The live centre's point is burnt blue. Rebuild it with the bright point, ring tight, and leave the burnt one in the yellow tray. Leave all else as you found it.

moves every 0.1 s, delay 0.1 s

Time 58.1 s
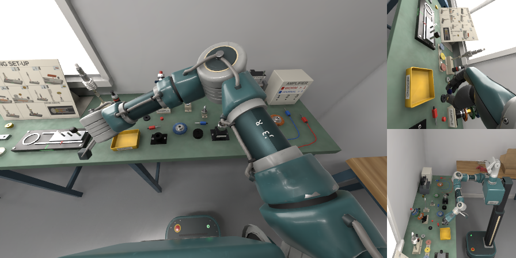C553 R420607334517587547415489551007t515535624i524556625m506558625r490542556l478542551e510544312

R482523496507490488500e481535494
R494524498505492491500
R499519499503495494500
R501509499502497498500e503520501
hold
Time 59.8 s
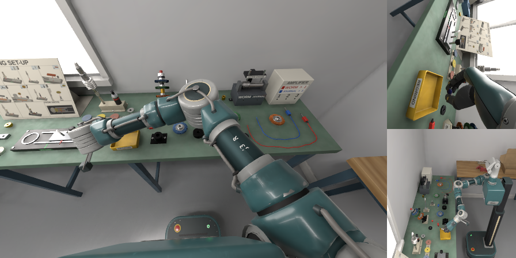C553 R414616334523579557408500538007t515535624i524556625m506558625r490542556l478542551e505557311

R504523495e505535499
R504529495e505540497
R503527497e504536495
R501524498e504532494
R500520499e502528493
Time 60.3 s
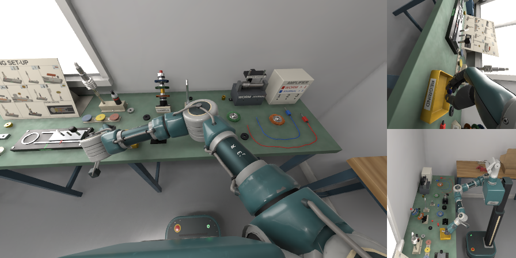C553 R416629333524579557408500538007t515535624i524556625m506558625r490542556l478542551e507575309

R500511499e500518495
hold
hold
hold
R500500499t501508498i499496499m500497499
Rt501500500i500499500m500499500
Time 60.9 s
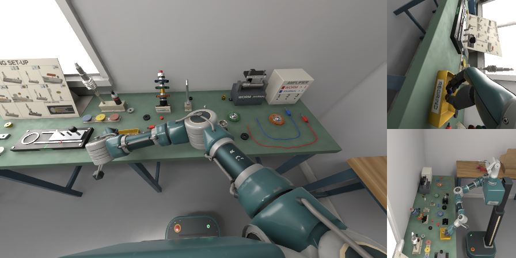C553 R416632333524579557408500538007t515535624i524556625m506558625r490542556l478542551e508579308

Rt500499500i500501500m500501500
Rt500499500i500501500m500502500
Rt500499500i500502500m500503500
Rt500498500i500503500m500503500
Rt500492500i500512499m500508500r500500503l501498503
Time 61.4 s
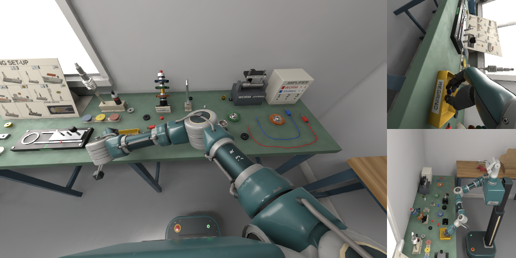C553 R416633333524579557408500538012t515532624i524559626m506560625r490542556l478542551e508579308

Rt500492500i500510499m500508500r500499504l500499503
Rt500495500i500507500r501497505l501498506
Rt500498500r500499506l500499503
hold
Rr500501503l500500502
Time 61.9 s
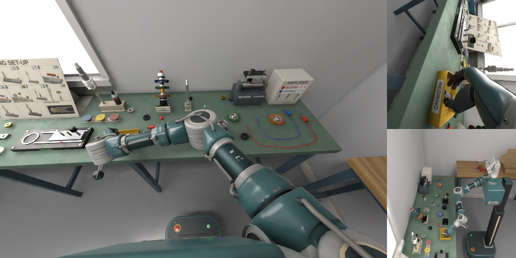C553 R415633333523579557408500538029t515525624i524569625m506569625r490540563l478540556e508579308

R501492499r500500502e502502500
R501478499e503505500
R500463499499501501500l501500502e503501501
R500452499498504502500r500500501
R505448502497508504500
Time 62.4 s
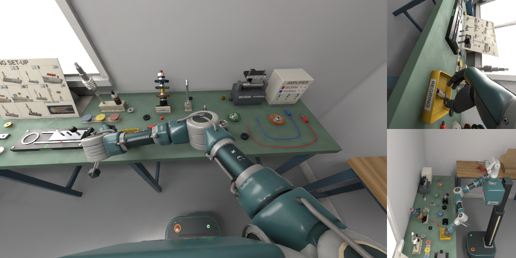C553 R415622333523580556408499539030t515524624i524569626m506569625r490540566l479540559e508579308

R513452504496511505500e508475510
R527464510495513506500e519470515
R540478514495514508500e533472518
R550490517494516508500e544481517
R553495517493516508500
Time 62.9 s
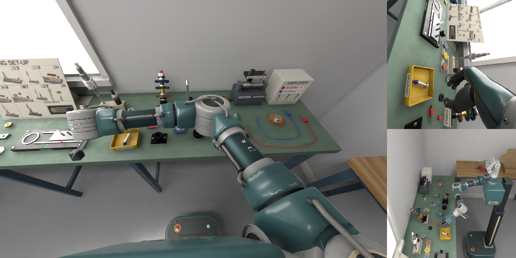C553 R428604337524586544418493558030t515524624i524569626m506569625r490540566l479540559e521566315

R553495517493516508500e546511507
R552496517493515508500e548514504
R553497518494515508500
R553496518494516508500
R552496517493516508500
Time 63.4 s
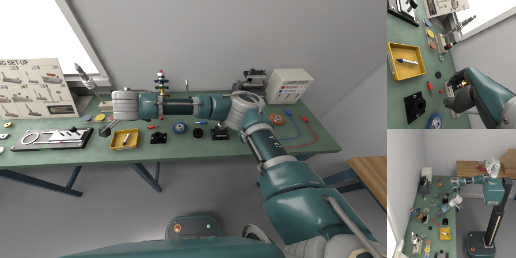C553 R455602346520594527439491578030t515524624i524569626m506569625r490540566l479540559e545571317

R552496517493515508500
R552497518494515507500
R552497519494516507500e543502490
R550498520493516508500
R549498523493515508500
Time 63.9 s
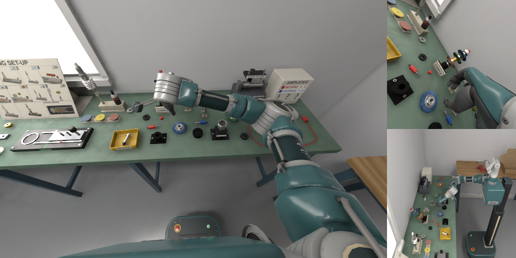C553 R482601355511599511464493593030t515524624i524569626m506569625r490540566l479540559e567574312

R547501527495513506500
R544504531497509504500
R541506534497506503500
R538508537498505503500
R534510536498505503500e512499494
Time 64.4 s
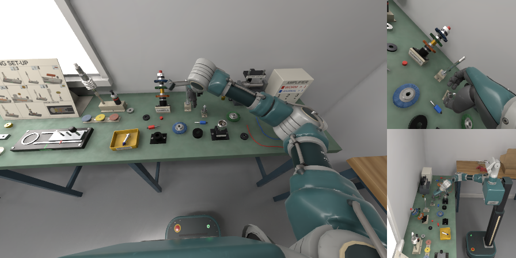C553 R505602370503600502482499598030t515524624i524569626m506569625r490540566l479540559e579576307

R529512533499504502500
R521513523500503501500
R510515511
R502512502
R498507498500500500500
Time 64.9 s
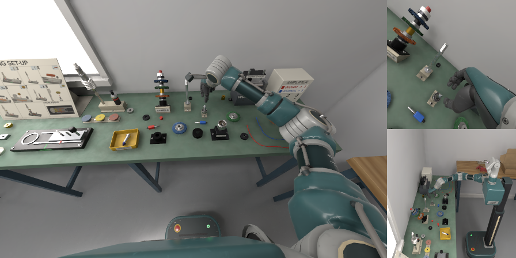C553 R516609383500600500487500599030t515524624i524569626m506569625r490540566l479540559e582577305

hold
hold
R499499499
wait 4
R498499499
hold
R498499499
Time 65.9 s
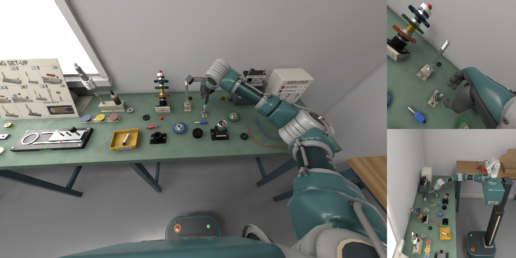C553 R516610382500600500487500599030t515524624i524569626m506569625r490540566l479540559e581577305

hold
hold
R500506498t500501500i500499500m500501500
R501514497m500499500
R501519497
R500518498
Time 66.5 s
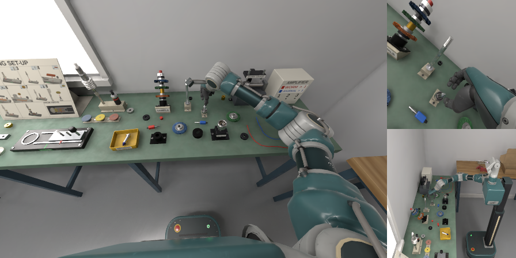C553 R516615382500600500487500599028t515525624i524568626m506568625r490540566l479540559e582579304

R500518498
R499518499t500503500i500497500m500498500
R499517499t500505500i500495500m500496500
R499513499i500494500m500496500
R499508498t500505500i500494500m500496500
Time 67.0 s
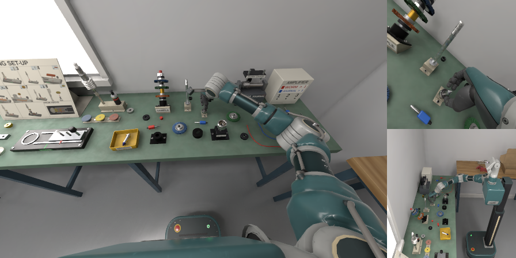C553 R516624382500600500487500599020t515529624i524564626m506565625r490540566l479540559e582584302

Rt500504500i500494500m500496500
R499499499t500504500i500494500m500496500
Rt500504500i500494500m500496500
Rt500504500i500494500m500496500
Ri500494499m500495500
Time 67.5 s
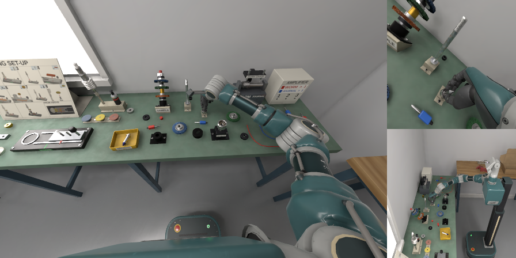C553 R516625382500600500487500599008t515534625i524555626m506560625r490540566l479540559e582584302

Rt500505498i499497498m500498499r500500499
Rt501513495i498495497m500496497r500500497l500500498
R499498499t502520492i498493497m500493496
R499492499t502519493i498492497m500491496r500500497l501500497
R499484499r500500497
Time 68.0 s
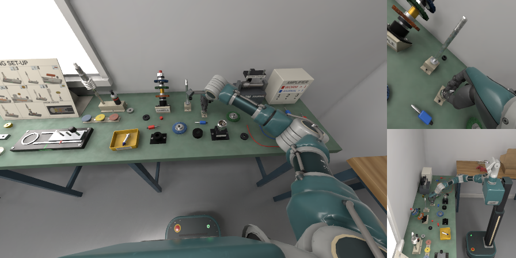C553 R516624382500600500487500599004t516537623i524553625m506560625r490540563l479540557e582584302

R499475499500499500500m499489495r500500497l501501498e502487504
R499469499500498500500i498492497r500500497l500500498e503484504
R500459499500497500500r500500497l500500498e502482505
R501452497500496500500e503479505
R504449491500494500500m500488495r500501497l500501498
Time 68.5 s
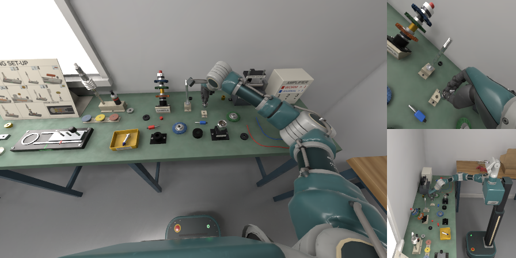C553 R517607381500600500483500599003t515538623i524551625m505560625r490540559l479540554e583576304

R509453482500493499500
R516466470500491500500
R522480460500489500500i498495498m500488494r500501499l500501498
R526493454499488500500
R526499453499488500500
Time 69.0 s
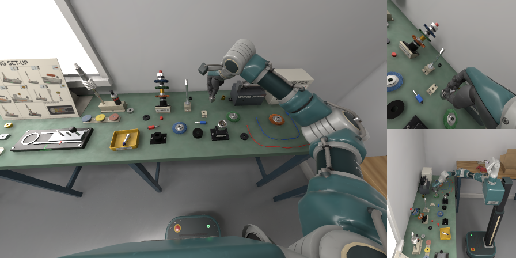C553 R525592366500600501467499594002t515538623i523551624m505559625r490542557l478542551e596570296

R523502457499490500500m501487494r499501499
R519502464499491500500
R514501474499494500500
R509501483499496500500e514494483
R503500491
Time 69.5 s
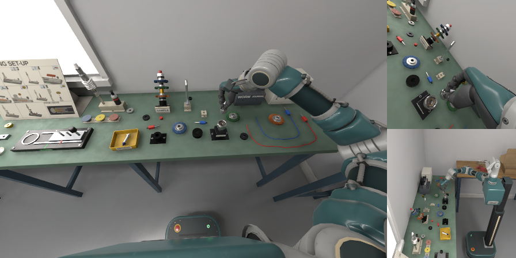C553 R535593351500600500454500589003t516538623i523551624m506560626r490542556l478542551e609569282

hold
hold
hold
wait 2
Rt501516494m499486492r500501500
hold
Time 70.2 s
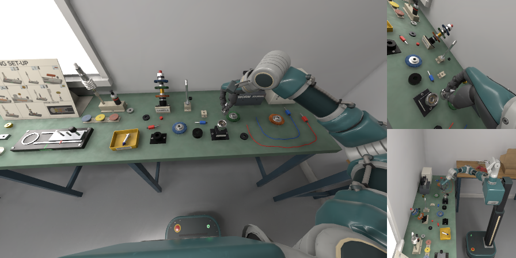C553 R535592350500600500454500589003t515538623i523551624m506560626r490542556l478542551e610568282

hold
R498506493503500499500
R497514488505500499500
R497518486505500499500
R497517488504500499500i499496499
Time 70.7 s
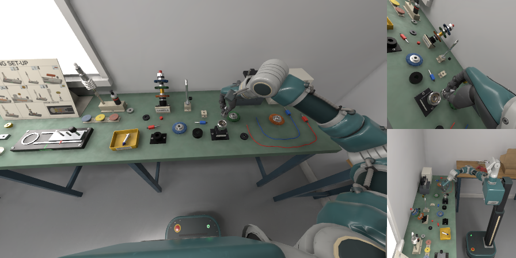C553 R534597347501600505454496589002t515538623i523551624m506560625r490543556l478542551e612570278

R497516493
R498515497
R499512499
R499509499
R499508498
